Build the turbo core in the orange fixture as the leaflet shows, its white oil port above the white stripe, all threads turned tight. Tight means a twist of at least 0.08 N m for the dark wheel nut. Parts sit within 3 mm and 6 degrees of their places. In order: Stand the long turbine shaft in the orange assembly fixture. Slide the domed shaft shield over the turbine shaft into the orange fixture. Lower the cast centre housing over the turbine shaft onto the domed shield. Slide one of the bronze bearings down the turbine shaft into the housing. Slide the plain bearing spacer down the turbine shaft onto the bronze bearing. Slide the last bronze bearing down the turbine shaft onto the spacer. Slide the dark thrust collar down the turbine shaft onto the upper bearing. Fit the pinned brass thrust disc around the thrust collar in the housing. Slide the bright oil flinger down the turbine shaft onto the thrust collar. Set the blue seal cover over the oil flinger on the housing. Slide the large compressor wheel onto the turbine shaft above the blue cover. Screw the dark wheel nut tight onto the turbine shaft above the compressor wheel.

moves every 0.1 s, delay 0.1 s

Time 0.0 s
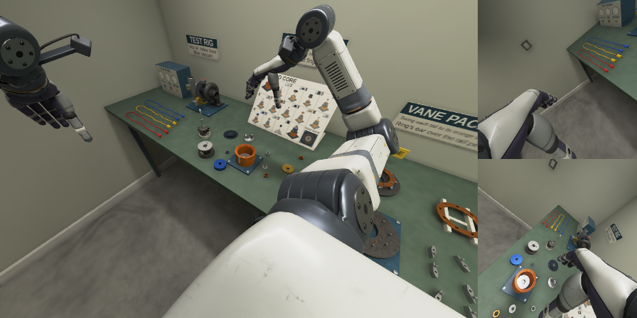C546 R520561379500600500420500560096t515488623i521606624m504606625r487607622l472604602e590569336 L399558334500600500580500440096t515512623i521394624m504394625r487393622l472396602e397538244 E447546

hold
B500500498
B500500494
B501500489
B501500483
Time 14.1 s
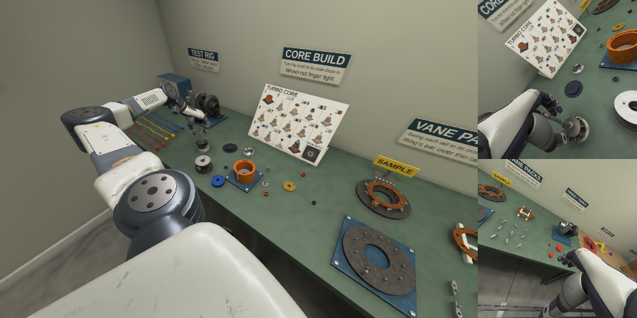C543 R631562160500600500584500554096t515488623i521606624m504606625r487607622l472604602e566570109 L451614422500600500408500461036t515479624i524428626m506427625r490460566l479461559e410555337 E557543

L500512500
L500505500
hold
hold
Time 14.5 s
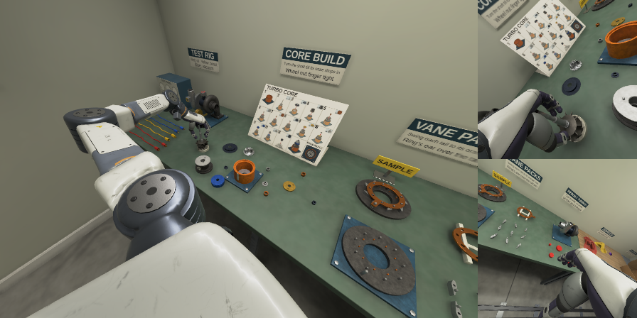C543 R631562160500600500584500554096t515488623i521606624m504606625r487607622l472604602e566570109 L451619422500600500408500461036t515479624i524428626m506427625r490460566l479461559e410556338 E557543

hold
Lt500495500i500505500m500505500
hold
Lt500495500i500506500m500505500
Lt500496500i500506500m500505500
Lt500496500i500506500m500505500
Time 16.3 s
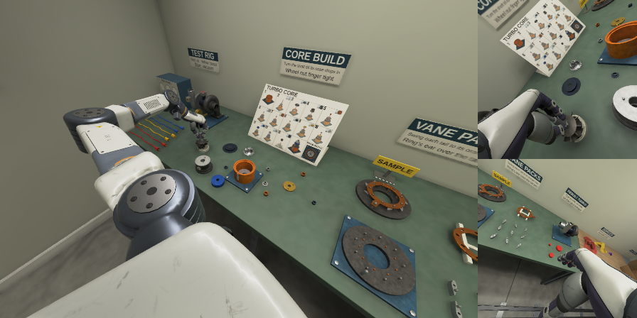C543 R631562160500600500584500554096t515488623i521606624m504606625r487607622l472604602e566570109 L451618422500600500408500461003t515465624i524447626m506446625r490460566l479461559e410556338 E557543

L500492500r500500497l501499497
L501483499t502487496i498508497m500505498r500500497
L502473498500501500500t502486495i497510496m500505497r500500497l500500498
L509465491500503500500t502485494m499506497r500500497l500500498
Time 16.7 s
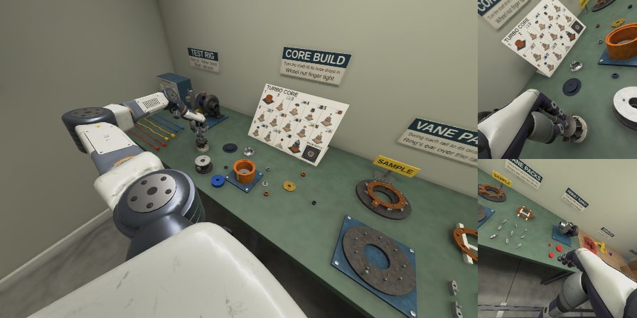C543 R631562160500600500584500554096t515488623i521606624m504606625r487607622l472604602e566570109 L451616422500600500408500461002t515464625i525446626m506446625r490460562l479460555e409555337 E557543

L520464481500506500500t502484494i497510496l500500498
L530468472500508500500r500499497l500499498
L535476468500510500500m500506497l500499498
L538482465500511500500e494501494
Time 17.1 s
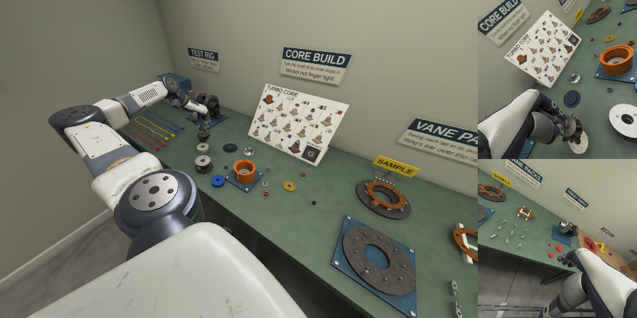C543 R631562160500600500584500554096t515488623i521606624m504606625r487607622l472604602e566570109 L458602415500600501405500468001t514463624i525447626m505446625r490460559l479460553e407553334 E557543

L539488464499512500500
L539491464499512500500r499499499l500499499
L539494464499512500500
L540496463500512499500
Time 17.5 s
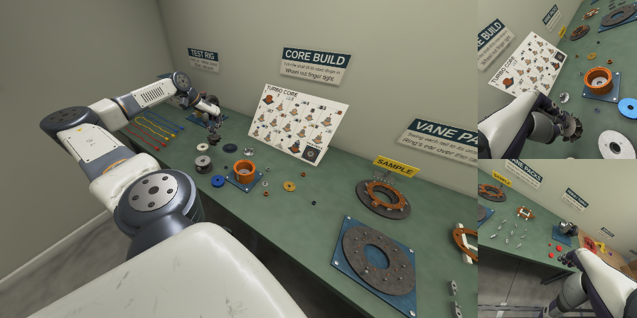C543 R631562160500600500584500554096t515488623i521606624m504606625r487607622l472604602e566570109 L474597400499600500401499484001t514463624i525448626m506446625r490459557l478459552e405553332 E557543

L540498463500512499500r500498499
L540500463500512500500
L539502464499510500500
L536504466499509500500e508503511
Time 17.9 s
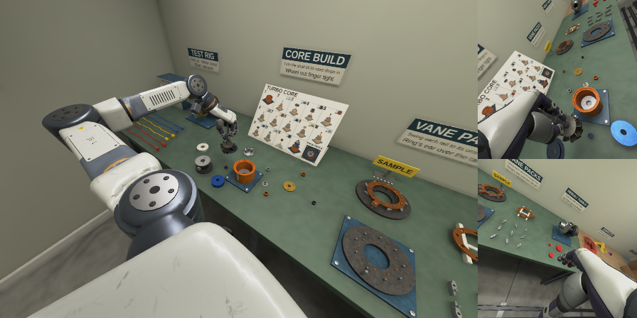C543 R631562160500600500584500554096t515488623i521606624m504606625r487607622l472604602e566570109 L492597383499600501400499503001t514463624i525448626m506446625r490457556l478458551e407552335 E557543

L531504471500507499500
L524504478500505499500
L515503485
L508502492500501500500
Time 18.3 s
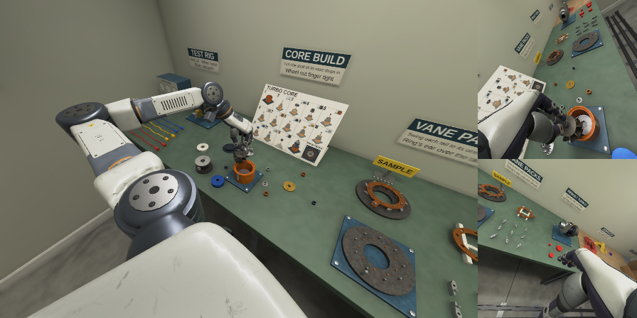C543 R631562160500600500584500554096t515488623i521606624m504606625r487607622l472604602e566570109 L503599373500600501401500511001t514463624i525448626m506446625r490457556l478458551e410553337 E557543

L505500495
L503500498
L501499499
hold
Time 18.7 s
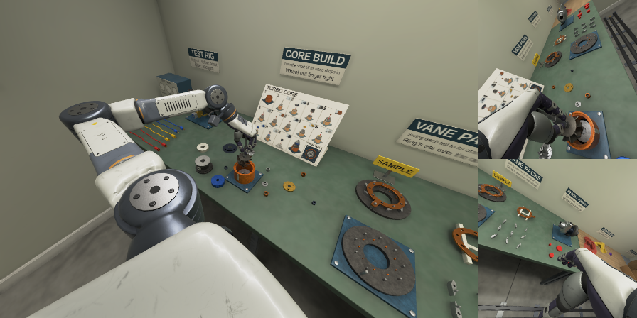C543 R631562160500600500584500554096t515488623i521606624m504606625r487607622l472604602e566570109 L506600371500600501401500512001t514463624i525448626m506446625r490457556l478458551e410553338 E557543

hold
hold
L498503500499500497500
L497508500498500495500
L497515499499500496500
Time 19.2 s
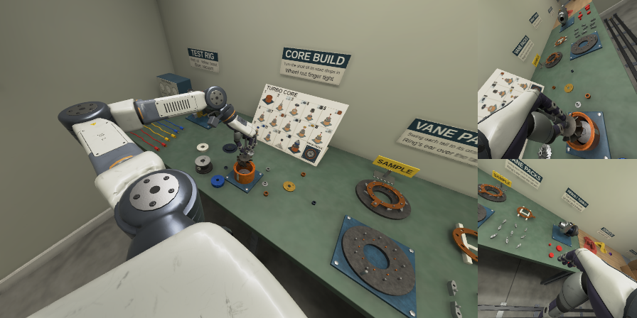C543 R631562160500600500584500554096t515488623i521606624m504606625r487607622l472604602e566570109 L505601370502600499401502512001t514463624i525448626m506446625r490457556l478458551e410553338 E557543

L499521499
L500524499
L501523500
L500518500
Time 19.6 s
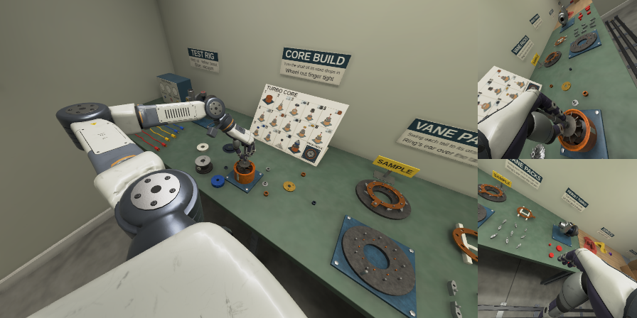C543 R631562160500600500584500554096t515488623i521606624m504606625r487607622l472604602e566570109 L505611370505600499401505512001t514463624i525448626m506446625r490457556l478458551e409552337 E557543

L500512500
L500506500
L500503499
hold
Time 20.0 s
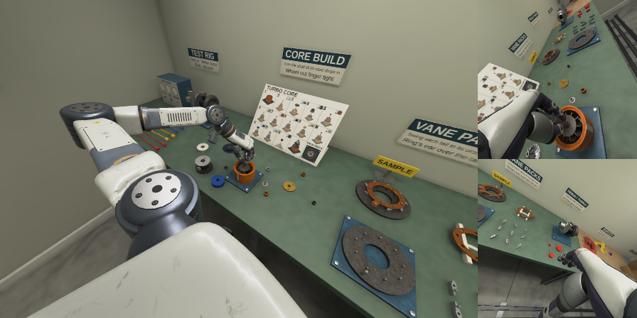C543 R631562160500600500584500554096t515488623i521606624m504606625r487607622l472604602e566570109 L505615370505600499401505512001t514463624i525448626m506446625r490457556l478458551e410552338 E557543

hold
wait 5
L500502499
L500505499
hold
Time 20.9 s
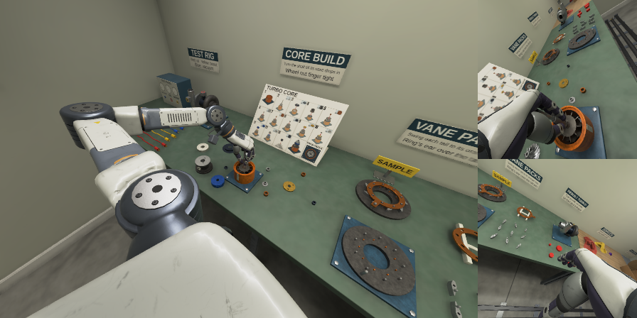C543 R631562160500600500584500554096t515488623i521606624m504606625r487607622l472604602e566570109 L505616370505600499401505512001t514463624i525448626m506446625r490457556l478458551e410552338 E557543

L499501500
hold
hold
hold
L500500500t502488495i497507497m500504497r500500501l500500501
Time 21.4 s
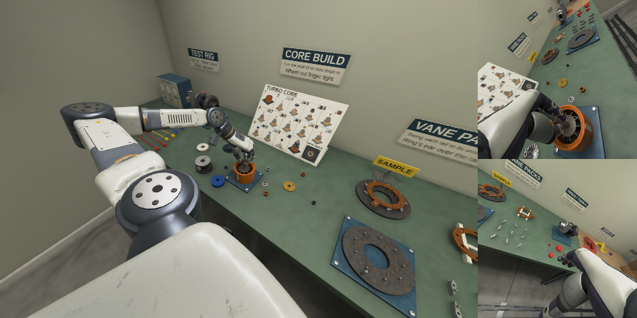C543 R631562160500600500584500554096t515488623i521606624m504606625r487607622l472604602e566570109 L505617370505600499401505512001t514463624i525448626m506446625r490457556l478458551e410552338 E557543

Lt501498498i500497499m500495499r500502503
Lt501511500i501486500m501487500r500502505l501502504
Lt501515501i500483500m501484501r500502508l501503507
Lt500515501i499483499m500486501r500501507
Lt500508501i498491500m500493501
